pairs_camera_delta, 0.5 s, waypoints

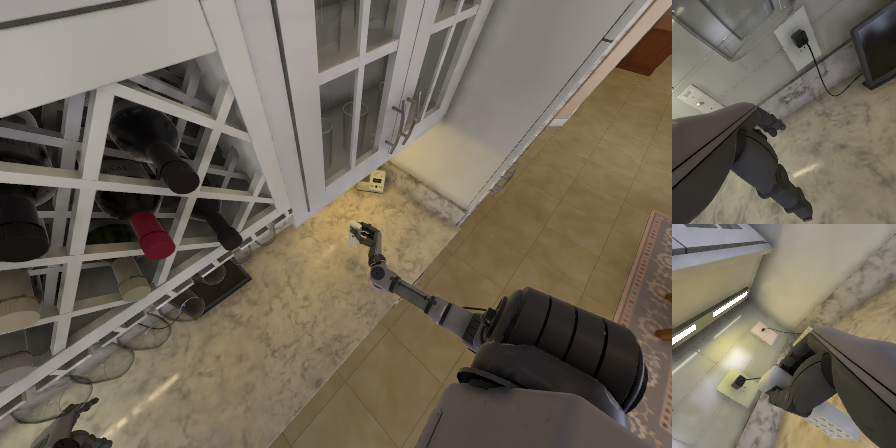R 84 14 877, -76 -54 35, 65 -64 42, 18, tips 15 26 125, 21 59 126, 5 60 125, -12 59 122, -31 59 110. L -604 507 567, 0 55 84, 76 54 -35, 96, tips 15 12 123, 26 -105 124, 5 -106 125, -16 -106 122, -40 -102 103. Base. Camera 926, 0 -55 -84

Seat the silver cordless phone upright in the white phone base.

R: position x=+0 y=-1 z=+0 rotation rx=+0.0 ry=+0.0 rz=-0.1 grip=-15 thumb thumb_x=+3 thumb_y=+33 thumb_z=-12 index index_x=-2 index_y=-20 index_z=-8 middle middle_x=+0 middle_y=-5 middle_z=-2 ring ring_x=+0 ring_y=-4 ring_z=-2 little little_x=-2 little_y=+0 little_z=-1 | L: position x=+0 y=-1 z=+0 rotation rx=-0.1 ry=+0.0 rz=+0.0 | base forward=+22 left=-147 turn_left=+7.8
